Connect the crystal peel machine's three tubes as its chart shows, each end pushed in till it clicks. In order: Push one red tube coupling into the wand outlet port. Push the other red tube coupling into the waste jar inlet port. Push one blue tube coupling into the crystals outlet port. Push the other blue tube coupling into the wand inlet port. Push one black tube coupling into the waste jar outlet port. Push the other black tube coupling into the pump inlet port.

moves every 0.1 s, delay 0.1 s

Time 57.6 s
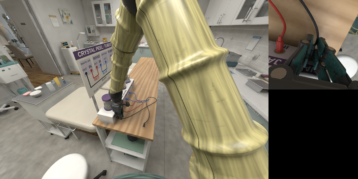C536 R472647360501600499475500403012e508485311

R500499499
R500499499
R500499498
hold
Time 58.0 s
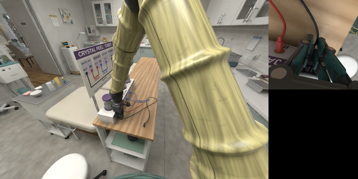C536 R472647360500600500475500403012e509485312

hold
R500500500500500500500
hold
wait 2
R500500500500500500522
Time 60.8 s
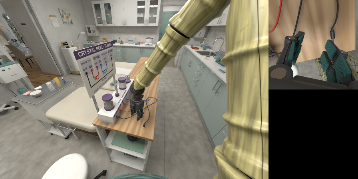C536 R508635354500600500578500437050e561476315

R532510495500469499500
R527515495500475500500
R519517497500482500500e512509510
R510516498500490499500
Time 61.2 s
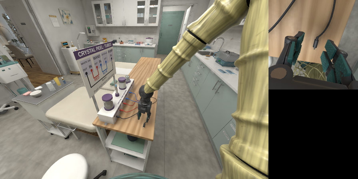C536 R519641353499600500595501470050e573481319

R503512499500496499500
hold
hold
hold
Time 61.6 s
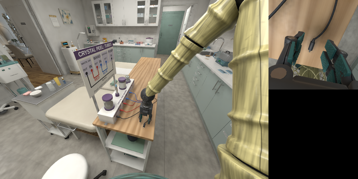C536 R521644352500600500597500474050e571482321

R499500500
R499503500
R500509499500501500500
R501515499500502500500
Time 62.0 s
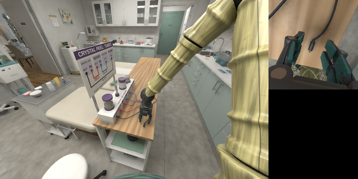C536 R521646352500600500596500473050e569482322

R501519499500502500500
R500519499
R500515499500501500500
R500510499
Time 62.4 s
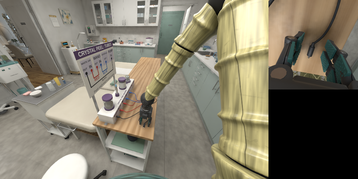C536 R521654352500600500596500471050e562486326

R500504500
hold
R500500500500500500460
R500500500500500500460
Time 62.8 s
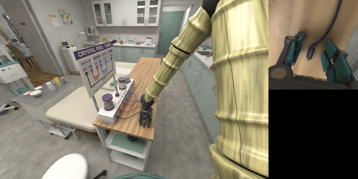C536 R521655352500600500596500471049e561486327

R500500500500500500460
R500500499500500500468
hold
hold
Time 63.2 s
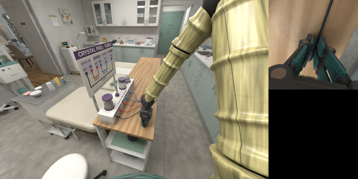C536 R521655352500600500596500471012e561486327

hold
hold
R499490500
R499478501500501500500
R500464505500504500500
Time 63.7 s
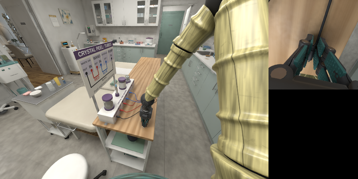C536 R521650352500600500596500470012e565484324

R500458513500509501500
R497463533501514501500
R495474552501518501500
R494487565500521502500
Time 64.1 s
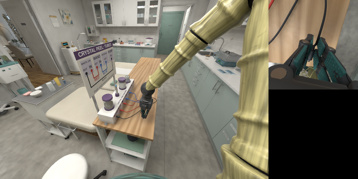C535 R520635365499600501588502453012e576481319

R495496570501523502500
R496500570502525502500
R494500570503527501500
R493500570504528501500
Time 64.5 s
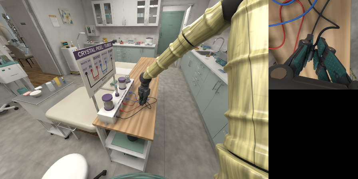C536 R517634395497600502565504424012e572489329

R493500571504528501500
R494501571504528501500
R494501571504528501500
R494500571504527500500
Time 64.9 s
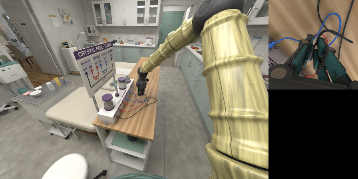C536 R514634425497600507529508405012e560499340

R494500570504526500500
R494500569504524500500
R494502567504522499500
R494507560504518499500
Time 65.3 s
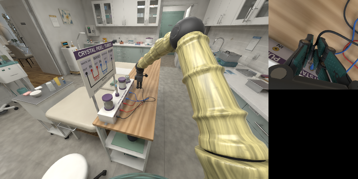C536 R512634454501599511494511401012e547515351

R493515550503514499500
R494521534503510499500
R495525521502507500500
R495522510502504500500
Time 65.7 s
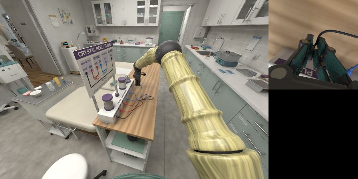C536 R509642470503599512477513403012e540533359

R496517504
R498509501
hold
hold
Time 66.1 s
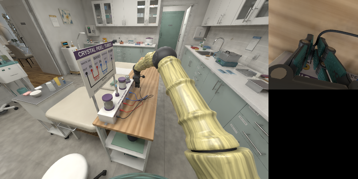C536 R508647471503599513476514404012e538536360

hold
hold
hold
hold
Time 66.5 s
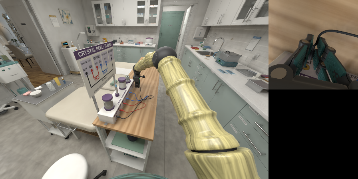C536 R508647471503599513476514404012e538536360

R497500501
R495500502
R493500503
R493499503
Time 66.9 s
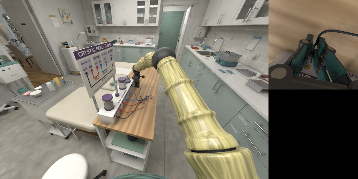C536 R507647472503599513476514404012e537538361

R493499502
R493500501
R493500501
R494500501
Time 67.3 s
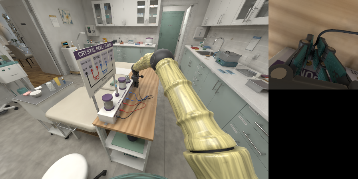C536 R504647473504599513476514404012e535539361

R493500501
R492500502
R491500502
R491501502
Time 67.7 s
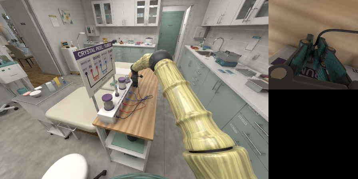C536 R502647473504599513476514404012e534541361

R490501502
R488501502
hold
hold
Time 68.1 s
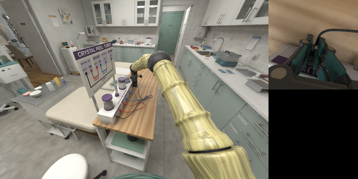C535 R501647474505599513476514404012e532541362

hold
R495501501
R497501500
R499501500
R499501500
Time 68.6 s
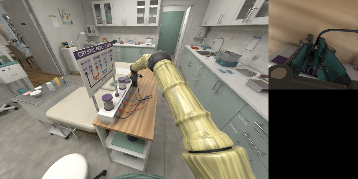C536 R502647474504599513476514404012e533541361

R500500500
R500500500500500500500
hold
hold
R500500500500500500521
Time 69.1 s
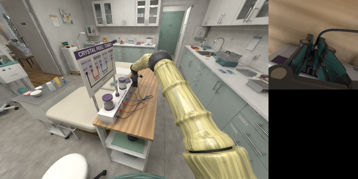C536 R502647473504599513476514404012e534540361

hold
hold
R500500499
R501495499500500500516
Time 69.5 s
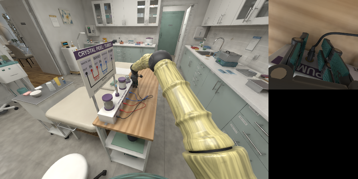C536 R502647473504599513476514404033e534540361

R503487499
R507476498
R510466496
R515457495
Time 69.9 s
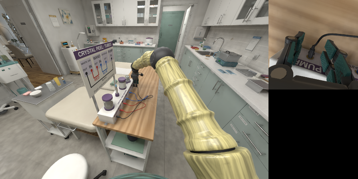C536 R505638473504599514476514404049e536534359

R522454493
R526456493
R528461493
R525468493
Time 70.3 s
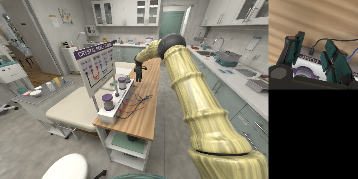C536 R515619470504599514476514404049e544520353

R522474494
R516480495
R512486497
R507492498
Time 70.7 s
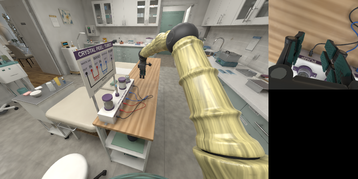C536 R523610468504599514476514404049e549514350

R504497499
hold
hold
R499499500
hold
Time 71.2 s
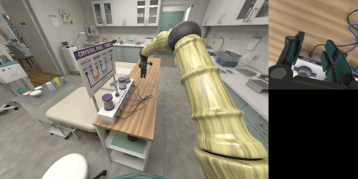C536 R524609468504599513476514404049e550513350

R499500500
hold
hold
hold
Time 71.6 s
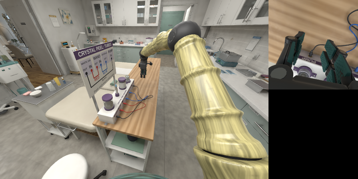C536 R524610468504599513476514404049e550513350

hold
hold
hold
hold
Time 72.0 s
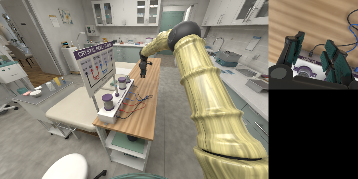C536 R524609468504599513476514404049e550513350

hold
hold
hold
hold
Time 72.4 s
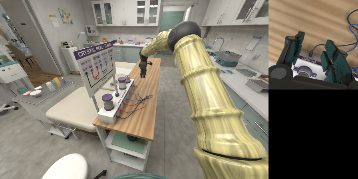C536 R524609468504599513476514404049e550513350

done
